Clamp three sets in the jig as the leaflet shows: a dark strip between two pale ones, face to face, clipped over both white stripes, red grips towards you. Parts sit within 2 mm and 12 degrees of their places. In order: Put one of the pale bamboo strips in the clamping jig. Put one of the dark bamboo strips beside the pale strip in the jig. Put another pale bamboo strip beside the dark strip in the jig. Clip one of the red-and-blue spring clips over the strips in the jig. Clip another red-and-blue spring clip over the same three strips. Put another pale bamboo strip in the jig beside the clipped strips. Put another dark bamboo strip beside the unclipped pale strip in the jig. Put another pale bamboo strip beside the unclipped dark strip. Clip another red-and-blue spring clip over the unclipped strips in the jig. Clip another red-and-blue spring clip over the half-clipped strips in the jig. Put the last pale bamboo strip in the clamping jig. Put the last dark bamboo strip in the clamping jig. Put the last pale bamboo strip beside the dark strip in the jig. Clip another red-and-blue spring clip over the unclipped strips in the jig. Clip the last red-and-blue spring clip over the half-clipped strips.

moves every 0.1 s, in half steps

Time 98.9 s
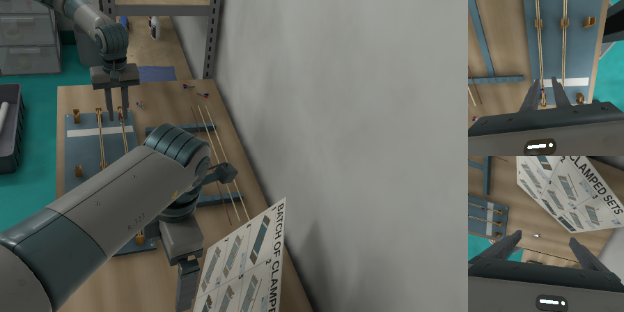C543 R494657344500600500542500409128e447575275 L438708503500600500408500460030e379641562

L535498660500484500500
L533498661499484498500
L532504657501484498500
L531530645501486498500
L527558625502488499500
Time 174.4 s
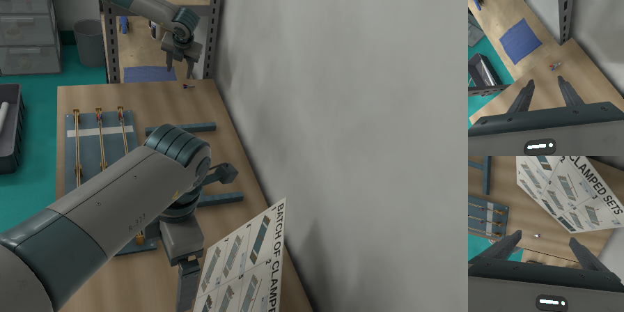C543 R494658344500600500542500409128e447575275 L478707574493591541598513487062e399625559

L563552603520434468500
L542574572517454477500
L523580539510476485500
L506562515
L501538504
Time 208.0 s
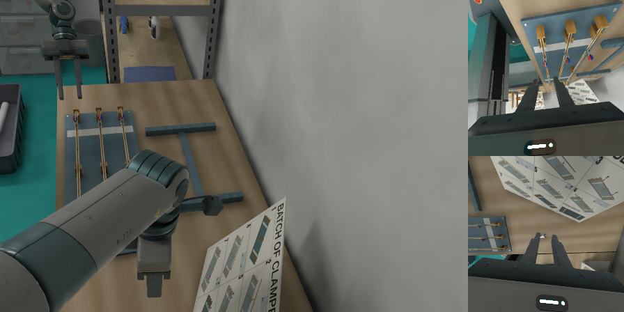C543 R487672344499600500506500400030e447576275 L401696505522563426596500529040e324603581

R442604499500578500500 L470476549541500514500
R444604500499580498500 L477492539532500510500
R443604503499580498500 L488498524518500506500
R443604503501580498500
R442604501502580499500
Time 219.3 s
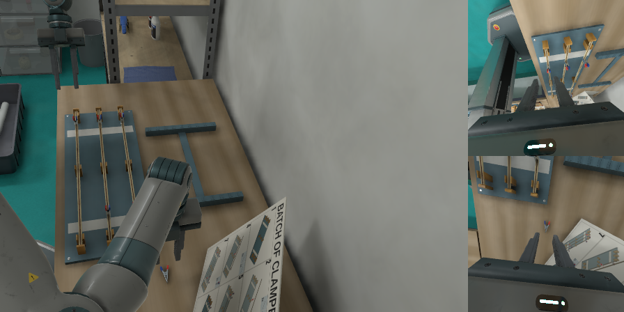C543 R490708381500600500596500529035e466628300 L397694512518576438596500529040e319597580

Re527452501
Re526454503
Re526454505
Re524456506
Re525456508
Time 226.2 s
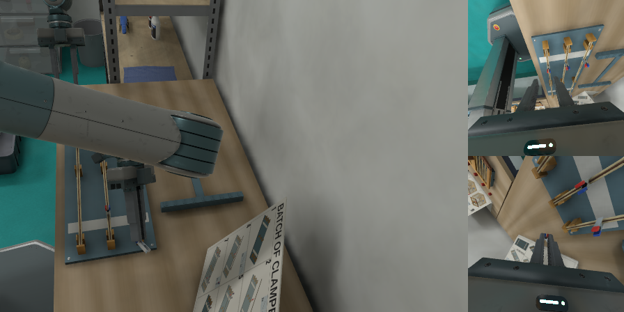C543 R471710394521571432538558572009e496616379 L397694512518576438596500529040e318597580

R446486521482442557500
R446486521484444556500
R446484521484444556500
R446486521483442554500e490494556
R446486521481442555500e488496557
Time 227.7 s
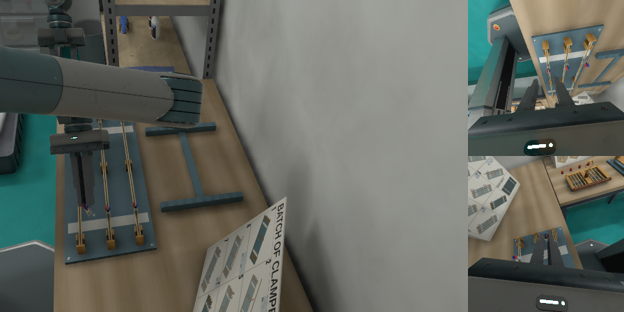C543 R437701409520571432403525497009e487618410 L397694512518576438596500529040e319596580

R451496519485446552500
R460522515488458540500
R473544509491472529500
R486548504496486516500
R494532500
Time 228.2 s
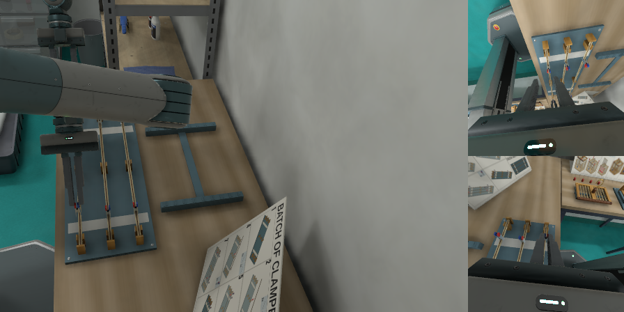C543 R431707412520570432404500472009e482624416 L397694512518576438596500529040e319596580

hold
hold
hold
R499500498
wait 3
R499506496500498500500
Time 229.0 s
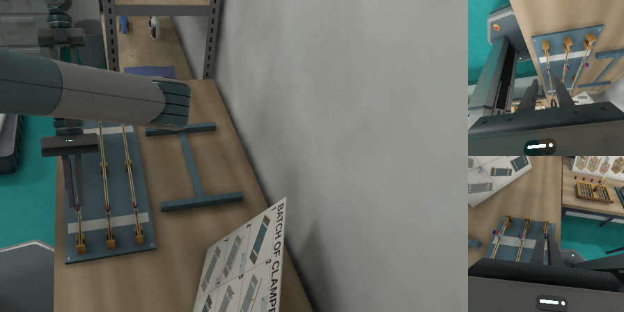C543 R431708412520571432404500472009e482625416 L397694512518576438596500529040e319596580

R499512496
R499518496
R499520498
R499520498
R499516498
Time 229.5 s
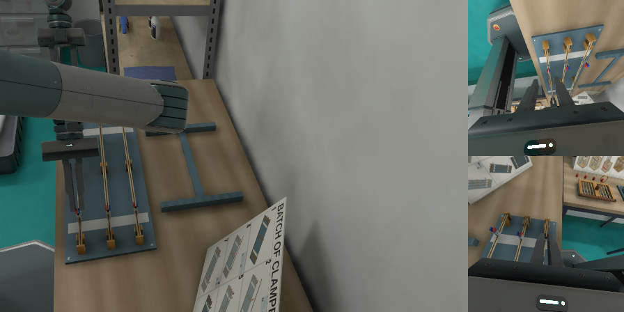C543 R431712412520571432404499471009e480627416 L397694512518576438596500529040e319596580

R499510498
hold
R499502498
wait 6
R498498499
hold
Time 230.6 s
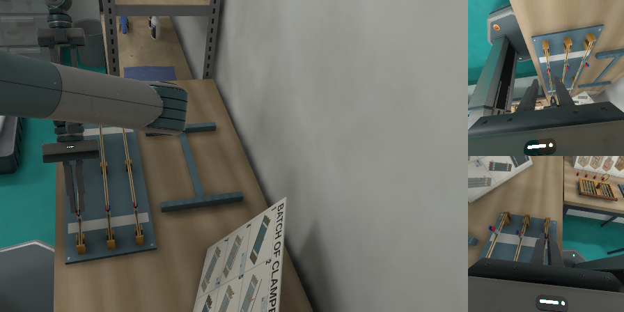C543 R431713412520571432404499471009e480628416 L397694512518576438596500529040e319596580

hold
hold
R498498501
hold
hold
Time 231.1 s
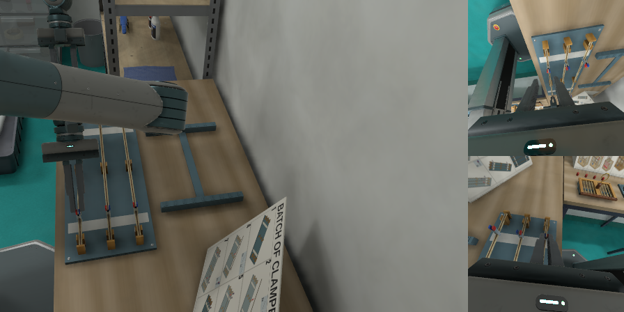C543 R430713412520571432404499471009e480628416 L397694512518576438596500529040e319596580

hold
hold
R501500496
hold
hold
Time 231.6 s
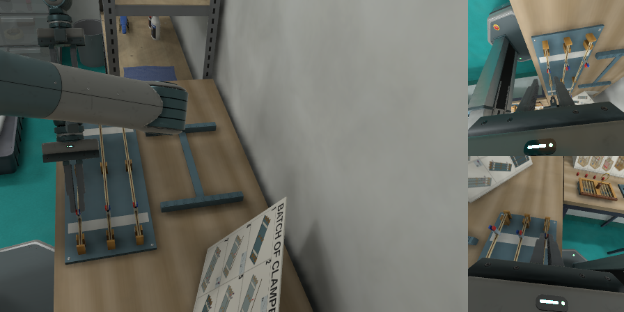C543 R431713412520571432404499471009e480628416 L397694512518576438596500529040e319596580

hold
hold
R499498498499500498531
hold
hold
hold
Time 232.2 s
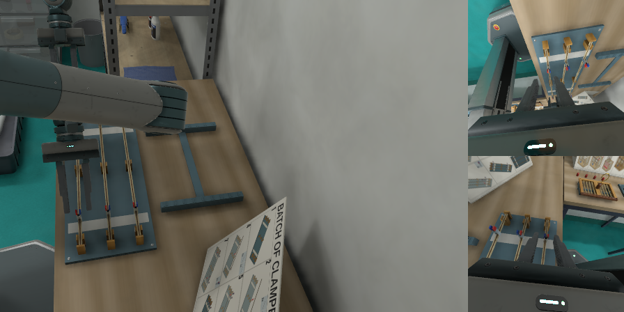C543 R431713412521570432404500471040e480628416 L397694512518576438596500529040e319596580

hold
hold
R499476498
R503448495502502499500
R518414489507508494500
R540400479515518488500
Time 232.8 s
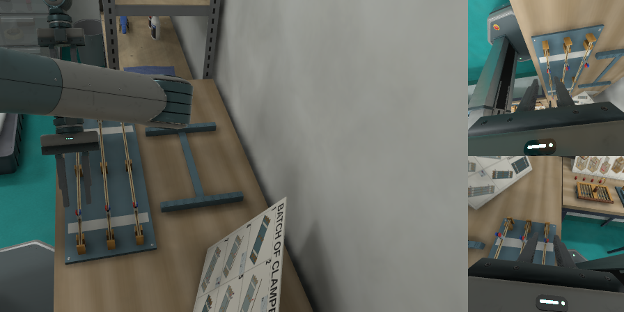C543 R432704412520572433404502473040e482623415 L397694512519576438596500529040e319596580

R577418463525534477500
R608450446535548468520
R630480436540560464500
R633492433542564464500
R623494440539560469500
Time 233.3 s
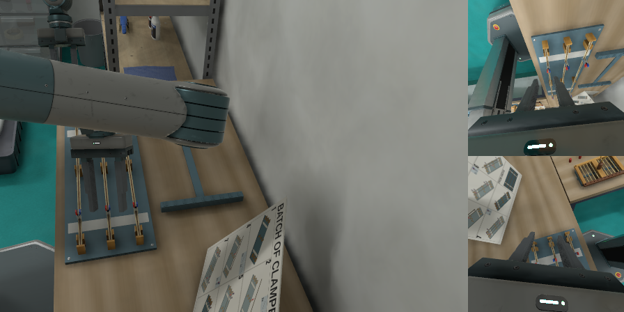C543 R453696402516582445403524508060e498605385 L397694512519576438596500529040e319597580

R606494449535552474500
R579496462526540481500
R555498473517528487500
R529498486509516494500
hold
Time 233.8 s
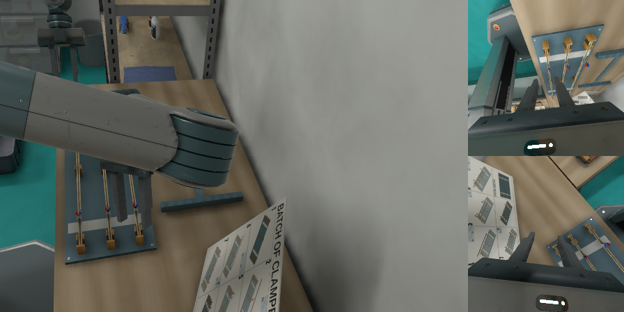C543 R470695394513589457414532541060e500598358 L397694512519576438596500529040e318596580

hold
hold
hold
hold
R499500496
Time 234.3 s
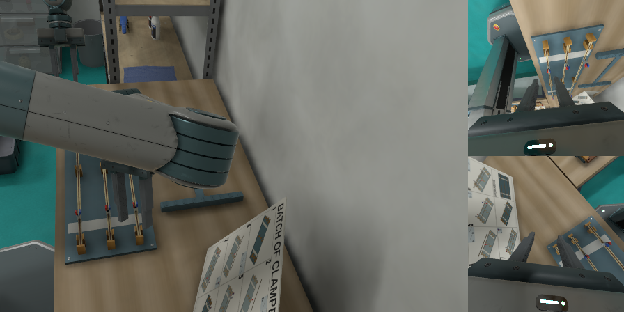C543 R470695394513589457415532541060e500598358 L397694512518576438596500529040e319596580

hold
R499500496
hold
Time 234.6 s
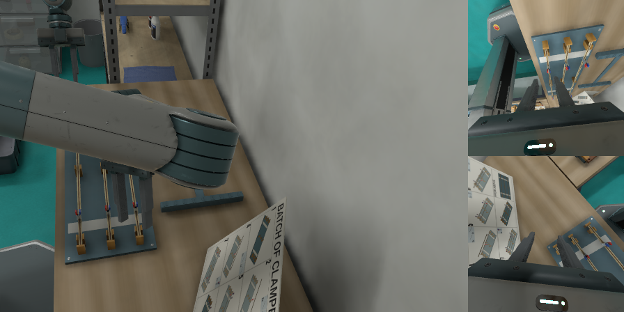C543 R470695394513589457415532541060e500598358 L397694512518576438596500529040e319596580

hold
hold
hold
hold
hold
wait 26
done
